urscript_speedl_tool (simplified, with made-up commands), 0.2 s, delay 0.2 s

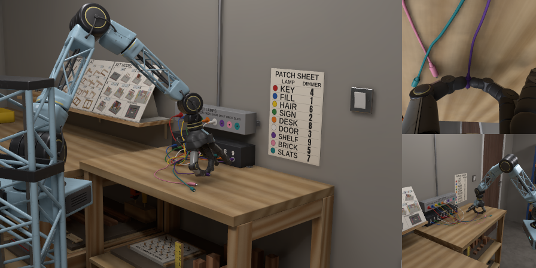R 26 545 2028, 23 97 -7, 55 -7 83, 4, tips 0 -17 157, 30 127 155, 0 11 160, -30 126 156. Base. Camera 573, 0 19 98, 100 -1 0

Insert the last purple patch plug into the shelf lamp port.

speedl(in_tool([0.031, 0.145, -0.179, -0.45, 0.13, -0.67]), a=5)
rq_move(255)
set_thumb([0.000, 0.000, 0.000])
set_index([0.000, 0.000, 0.000])
set_middle([0.000, 0.000, 0.000])
set_ring([0.000, 0.000, 0.000])
set_base([0.000, 0.000, 0.00])
